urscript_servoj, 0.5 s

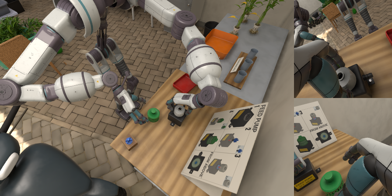R joints 17 74 -27 141 3 -66 135, 545 -303 943, 52 43 -74, 64 -77 0, 108, tips 21 -6 153, 30 122 155, 6 122 154. L joints 101 -7 -91 42 115 -103 -122, 710 -187 951, 0 -1 -100, 99 12 0, 66, tips 21 -15 154, 30 -101 154, 6 -101 155. Torso joints 499. Base. Camera 820 -619 1674, -35 44 -82, 81 58 -3
servoj([0.2920, 1.2851, -0.4754, 2.4569, 0.0495, -1.1512, 2.3632]) # right
rq_move(23) # right
set_thumb([0.021, -0.006, 0.153]) # right
set_index([0.030, 0.122, 0.155]) # right
set_middle([0.006, 0.122, 0.154]) # right
servoj([1.7649, -0.1217, -1.5953, 0.7351, 2.0107, -1.7988, -2.1229]) # left
rq_move(113) # left
set_thumb([0.021, -0.015, 0.154]) # left
set_index([0.030, -0.101, 0.154]) # left
set_middle([0.006, -0.101, 0.155]) # left
set_torso([0.499])
set_base([0.000, 0.000, 0.0000])

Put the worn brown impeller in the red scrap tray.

servoj([1.7635, -0.1229, -1.5954, 0.7322, 2.0096, -1.7988, -2.1248]) # left
rq_move(149) # left
set_thumb([0.021, -0.023, 0.154]) # left
set_index([0.030, -0.095, 0.155]) # left
set_middle([0.006, -0.090, 0.155]) # left
set_base([0.000, 0.000, 0.0003])
